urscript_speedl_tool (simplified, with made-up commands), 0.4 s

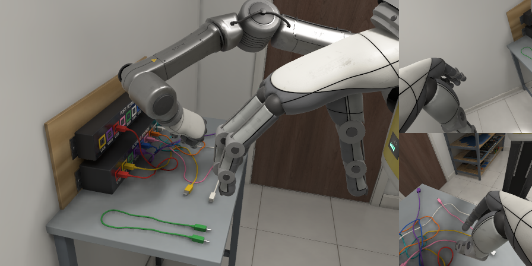R -29 435 827, -24 74 62, 97 25 8, 11, tips 15 31 134, 16 70 135, 7 47 80, -11 43 71. L 97 189 286, 0 100 0, 100 0 -9, 104, tips 9 10 133, 25 -112 135, 6 -113 135, -11 -113 131. Base. Camera 585, 2 46 89, 100 -4 0

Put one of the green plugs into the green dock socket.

right: speedl(in_tool([-0.065, 0.033, -0.043, -0.40, -0.01, 0.58]), a=5)
right: rq_move(229)
right: set_thumb([0.000, 0.000, 0.000])
right: set_index([0.000, 0.000, 0.000])
right: set_middle([0.000, 0.000, 0.000])
right: set_ring([0.000, 0.000, 0.000])
left: speedl(in_tool([0.000, 0.000, 0.000, 0.00, 0.00, 0.00]), a=5)
left: rq_move(0)
left: set_thumb([0.000, 0.000, 0.000])
left: set_index([0.000, 0.000, 0.000])
left: set_middle([0.000, 0.000, 0.000])
left: set_ring([0.000, 0.000, 0.000])
set_base([0.000, 0.000, 0.000])
